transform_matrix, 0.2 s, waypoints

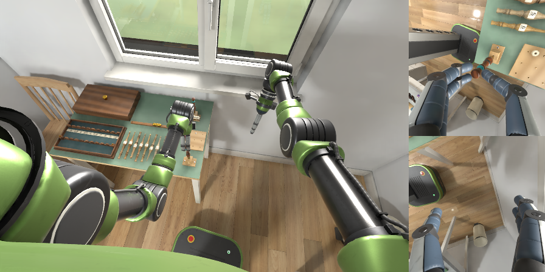R 681 -56 287, 9 1 -100, 99 -14 9, 126, tips 0 -75 146, 12 74 147, -12 74 147. L 493 229 187, -41 -11 -91, 88 23 -42, 16, tips 0 17 145, 12 -16 147, -12 -16 146. Camera 100 21 1034, 48 15 -86, 29 -96 0
right matrix: 0.142 0.986 0.092 0.681 0.989 -0.144 0.013 -0.056 0.026 0.089 -0.996 0.287; gripper: 0.126; thumb: 0.000 -0.075 0.146; index: 0.012 0.074 0.147; middle: -0.012 0.074 0.147
left matrix: -0.252 0.877 -0.409 0.493 0.968 0.227 -0.109 0.229 -0.002 -0.424 -0.906 0.187; gripper: 0.016; thumb: 0.000 0.017 0.145; index: 0.012 -0.016 0.147; middle: -0.012 -0.016 0.146

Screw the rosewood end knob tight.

left matrix: -0.596 0.727 -0.340 0.492 0.803 0.539 -0.255 0.231 -0.002 -0.425 -0.905 0.187; thumb: 0.000 0.016 0.145; index: 0.012 -0.015 0.147
